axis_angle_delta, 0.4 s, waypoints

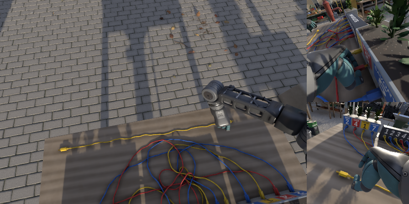R 355 -409 46, -1 -39 -92, -100 3 -1, 14, tips 17 27 107, 17 68 108, 7 43 74, -10 40 66. L 32 192 27, -34 -1 -94, -4 100 0, 3, tips 19 -34 105, 18 -59 107, 7 -45 63, -10 -43 56. Base. Camera 217 -11 792, 39 -8 -92, -19 -98 0

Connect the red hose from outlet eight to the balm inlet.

right position: 0.0 0.0 0.0; rotation: -0.80 -0.18 0.58 0.4; thumb: 0.0 0.0 0.0; index: 0.0 0.0 0.0; ring: 0.0 0.0 0.0
left position: -0.7 0.0 0.1; rotation: -0.49 0.70 -0.53 0.9; gripper: 0.0; thumb: 0.0 -0.7 -0.4; index: 0.2 0.9 -0.4; middle: 0.0 0.0 0.0; ring: 0.0 -0.1 -0.1
base: 0.0 0.0 0.0
